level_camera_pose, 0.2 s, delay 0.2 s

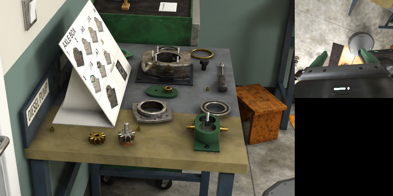R 562 498 1021, 0 100 0, -33 0 94, 110. Base. Camera 1608, 1 48 88, 100 -2 0
R641624505500600500467500594110 B500500500

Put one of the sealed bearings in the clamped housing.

R642625504500600500467500594110 B518393452
